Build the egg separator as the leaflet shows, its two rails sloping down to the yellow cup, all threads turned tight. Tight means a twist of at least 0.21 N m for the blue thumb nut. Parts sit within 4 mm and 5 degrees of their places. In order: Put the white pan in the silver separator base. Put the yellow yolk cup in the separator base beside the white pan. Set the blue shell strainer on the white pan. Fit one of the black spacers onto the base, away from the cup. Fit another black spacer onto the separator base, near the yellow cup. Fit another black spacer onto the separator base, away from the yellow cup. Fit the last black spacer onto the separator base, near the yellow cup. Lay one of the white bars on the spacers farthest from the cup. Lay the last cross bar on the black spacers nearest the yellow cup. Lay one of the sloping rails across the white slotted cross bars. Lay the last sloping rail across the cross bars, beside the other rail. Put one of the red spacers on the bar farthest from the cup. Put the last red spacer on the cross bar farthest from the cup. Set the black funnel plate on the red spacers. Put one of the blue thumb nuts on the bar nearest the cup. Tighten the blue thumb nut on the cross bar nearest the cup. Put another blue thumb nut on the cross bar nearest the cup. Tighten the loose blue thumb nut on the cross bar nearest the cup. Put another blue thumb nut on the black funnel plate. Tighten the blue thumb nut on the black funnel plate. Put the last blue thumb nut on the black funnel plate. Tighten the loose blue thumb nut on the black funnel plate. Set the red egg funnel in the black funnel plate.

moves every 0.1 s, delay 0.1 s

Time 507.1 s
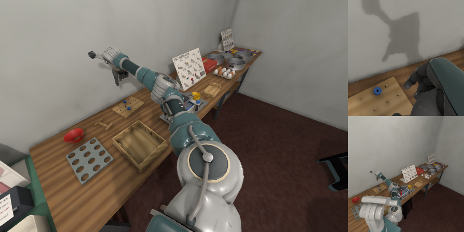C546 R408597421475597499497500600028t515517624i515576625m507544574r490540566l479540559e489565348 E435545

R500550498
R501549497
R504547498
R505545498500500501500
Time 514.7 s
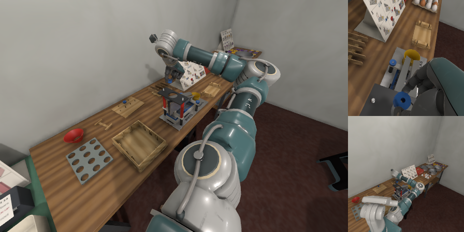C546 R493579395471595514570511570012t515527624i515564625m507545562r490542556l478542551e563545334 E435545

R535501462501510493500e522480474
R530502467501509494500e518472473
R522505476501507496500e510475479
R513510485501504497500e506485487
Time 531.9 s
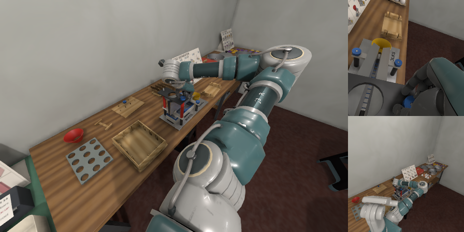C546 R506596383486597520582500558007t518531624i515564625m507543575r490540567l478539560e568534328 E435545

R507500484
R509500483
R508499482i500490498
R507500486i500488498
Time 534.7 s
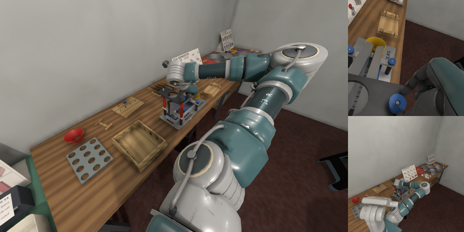C545 R511596382486597520582500558015t508523625i515564625m507543575r490540567l478539560e571532325 E435545

R487501504t510511498
R485499493t506511498
R490499485t501504500
R500499484t497498501
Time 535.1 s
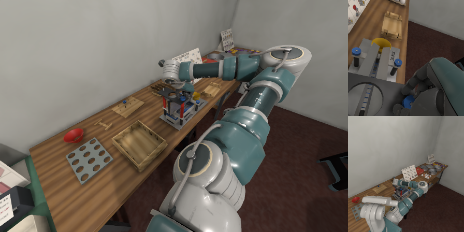C546 R506596383486597520582500558008t518531623i515564625m507543575r490540567l478539560e568534328 E435545

R507500485
R509500483i499494499e509498491
R508500483i500490498
R507500486i500488498
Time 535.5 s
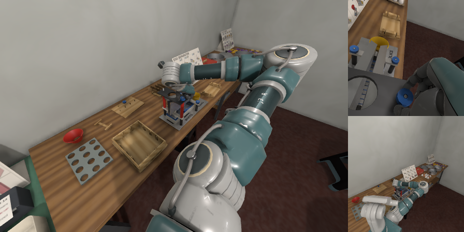C546 R508596379486597521582499558013t516530624i515573627m507543575r490540567l478539560e570533325 E435545

R511500496i501488498
R514500506i501490498
R509500512
R499500512i500503501
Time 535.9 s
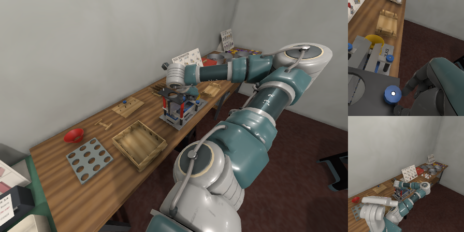C545 R512596377486597521582500558007t515529624i516560625m507543575r490540567l478539560e573531322 E435545

R492500512i499505501
R491500513i499505501
R490501514t507504500
R490501513t510508499
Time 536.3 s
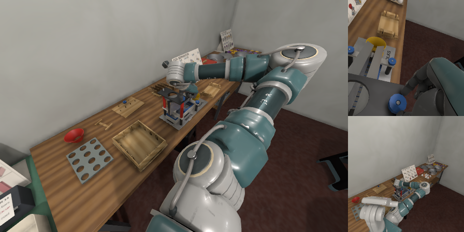C545 R511596382486597520581500558015t508523625i515563625m507543575r490540567l478539560e571532325 E435545

R487501504t510511499
R485499492t506511498
R490499485t500503500
R500498485t497498500
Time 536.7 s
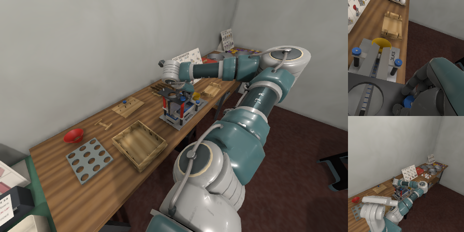C546 R506597383486597520582500558007t519531624i515564625m507543575r490540567l478539560e568535328 E435545

R505499487
R506499487t498498500i500494499
Ri500491498
Ri500488498
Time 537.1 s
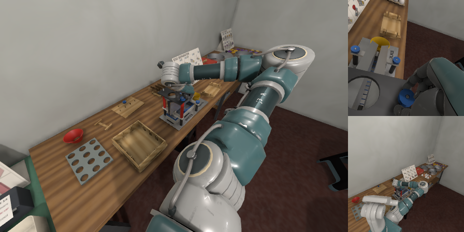C546 R507596379486597521582499558014t516529624i515573627m507543575r490540567l478539560e569533326 E435545

Ri500486497
Ri500485497
Ri501483496
R499500496t500493500i501490496
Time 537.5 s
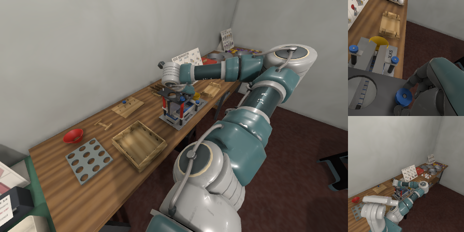C546 R507596379486597521582499558014t515529624i515573627m507543575r490540567l478539560e569533325 E435545

R501500497
R502499498
R504498500
R504498500
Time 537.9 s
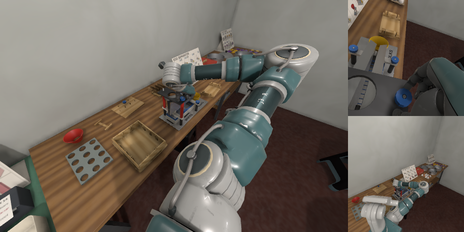C546 R508597379486597521582500558019t515523624i515571625m507543575r490540567l478539560e570533325 E435545

hold
Ri500495499
Ri500496500
Ri500497500
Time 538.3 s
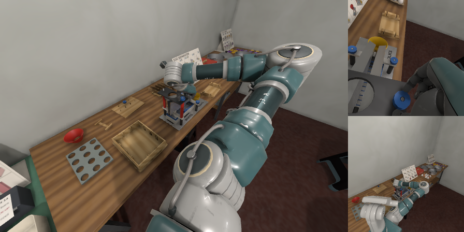C546 R509596380486597521582500558018t515522624i515568624m507543575r490540567l478539560e570532325 E435545

hold
Ri500498500
Rt500502500i500500501
Rt500508500i500502501
R499501499t500511500i500502500
Rt500503500i501496500r500500499
Rt501513496i502481495m500500498r500500498l501500498
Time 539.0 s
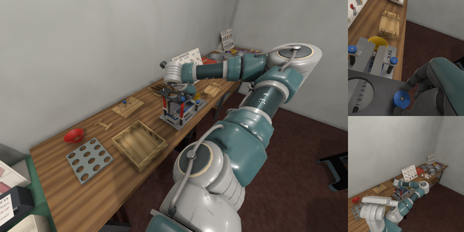C545 R509596380486597521582500558013t515528624i515570625m507543575r490540567l478539560e570532325 E435545

Rt503527489i505468488m500500497r500500497l501500497
Rt504533485i506466484m500500497r500500497
Rt504528489i505472489m500500497r500500497l501500497
Rt505532486i506469486m500500497r500500497
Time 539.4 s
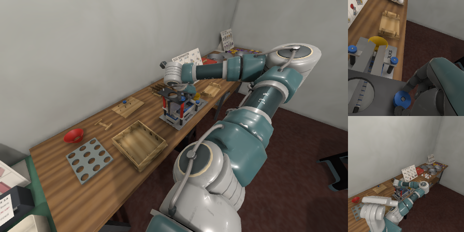C546 R509597380486597520582500558010t514529624i515566625m507543572r490540564l479539557e570532325 E435545

Rt505530487i505469487m500500497r500500497l500500498
Rt504526490i503473489m500500497r500500497l500500498
Rt503520493i503479493m500500497l500500498
Rt503524491i501476490m500500497r500501497l500501498
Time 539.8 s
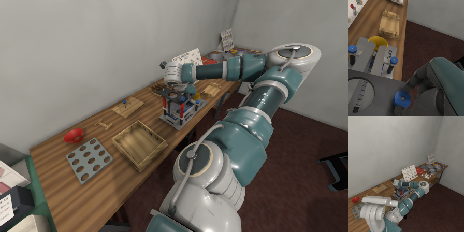C545 R509597380486597520582500558010t515529624i518566625m507543568r490540560l479539554e570532325 E435545

R499499500500502500500t505529488i498470487m500500497l500501498
R499499498500508500500t506526490i502474490m500500497e496508507
R499500497500515500500t507530488i505471488m500501498r499501499l500501499
R499500496500519500500t507533485i506467485
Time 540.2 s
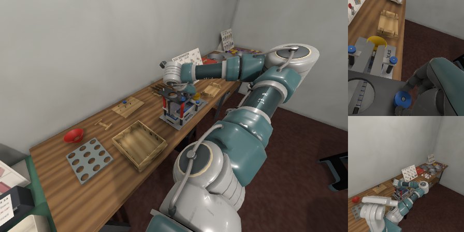C546 R509597380487597521584500554010t514529623i515566625m507543564r490541557l479540552e569533326 E435545

R499500496499520500500t506537482i507464482m500501499r500501499l500501499e485506515
R499499496499520500500r500501499e483502514
R499499496500520500500t505536483r500502499e485500512
R499500496500520500500e485499511
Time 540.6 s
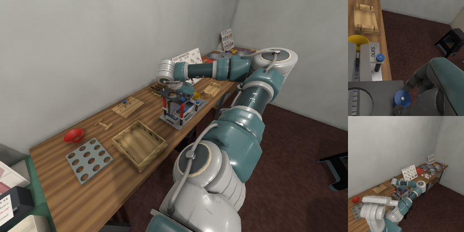C546 R509597380492597523595500530010t516530623i516566625m507545563r490542556l478541551e564536332 E435545

R500500496500519500500e486501510
R500500496500513500500e490501507
hold
hold
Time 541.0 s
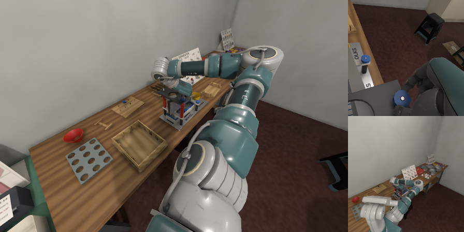C546 R509596380499597525600500506010t516530623i517566625m507545562r490543556l478541551e559536335 E435545

hold
R500499496499508500500e495501504
R499499496499515500500e491503507
R499500497500520500500e488505509
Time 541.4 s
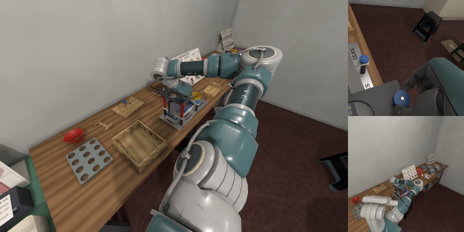C546 R509597380499597525600500502011t516529624i517566625m507545562r490543556l478541551e558537336 E435545

R499500497500520500500e487500508
R499500497500520500500e485494507
R499500497500520500500e485492506
R499499497500521500500e486493505
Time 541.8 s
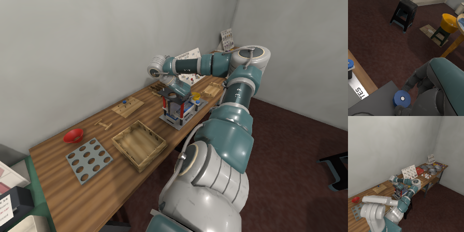C546 R509597380506597525597500476010t515530623i517566625m507545562r490543556l478541551e553536339 E435545

R499499497500520501500t508536483e487494505
R499500497500513501500
hold
Rt511536483
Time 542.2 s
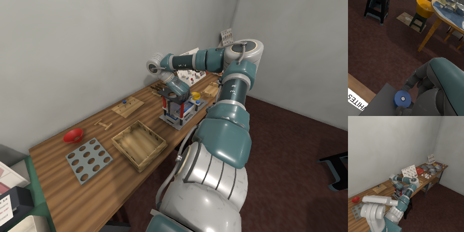C546 R509597380512597523588500453010t512530623i518566625m507545562r490543556l478541551e548534340 E435545

hold
hold
R500499498500500500500
Rt512536482
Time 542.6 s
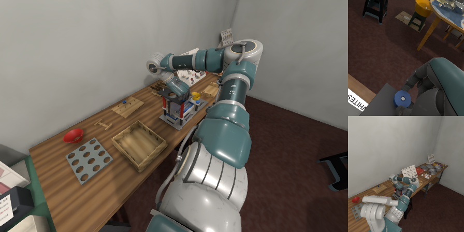C546 R509597380512597523588500453010t513530623i518566625m507545562r490543556l478541551e548534341 E435545

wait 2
R501499498500500500500
hold
R500499498t513536482i505464481
hold
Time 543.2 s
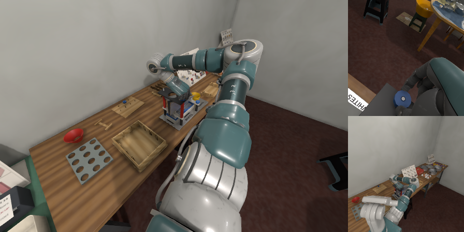C546 R509597381512597523589500454010t513530623i518566625m507545562r490543556l478541551e548534341 E435545

Rt510526490i503472489
Rt502508498i501492498
Rt499500500i502501500
Rt499500500i501501500
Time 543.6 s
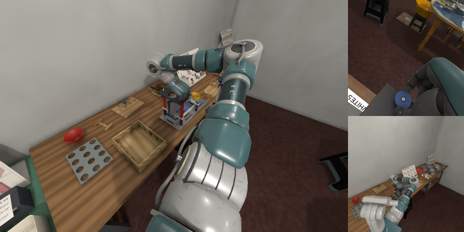C546 R509597381512597523589500454012t514528623i515566625m507545562r490543556l478541551e548534341 E435545

Rt500499500i501502500
Rt500498499i501502500
Rt501492500i501506500m500499502r500499502l500499501
Rt501492500i499507500m500499506r500498504l500499503
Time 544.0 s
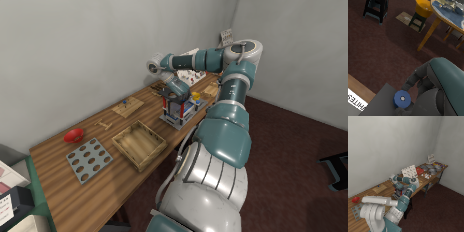C546 R509597381512597523588500453016t513526623i518570625m507545562r490543556l478541551e548534341 E435545

Rt501494501i498505500m500500507r500497505l501498506
Rt501498501i498500500m500500506r500499506
Ri499499500m499500506
Rr500500504l500500503
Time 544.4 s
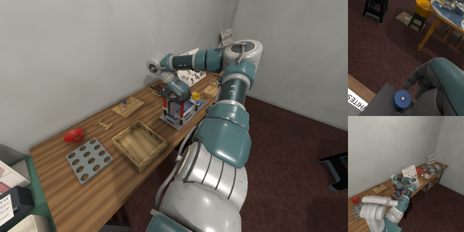C546 R509597381512597523588500453025t514519624i516575625m507544570r490541563l479539557e548534341 E435545

Rr500500502l500500502
R500498497500501500500m500500501r500500502l500500502
R499493495e498493499
R497479492e496479495
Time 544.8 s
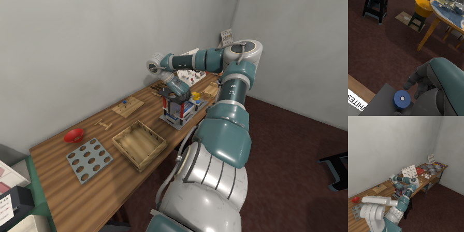C546 R509596380512597523588500452025t515519624i516574625m506544574r490541566l478539559e548534341 E435545

R496465491e494468491
R497457492e493462487
R499460494e492462485
R500475496e494476490
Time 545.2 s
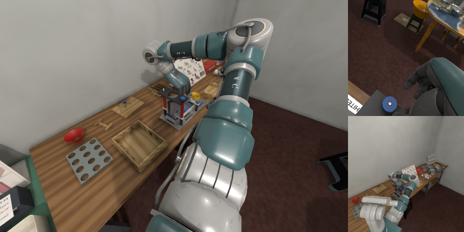C546 R508583378513597523588500452025t515519624i516574625m506543574r490541566l478539559e546523338 E435545

R500490498e497492497
Re500501501
hold
hold
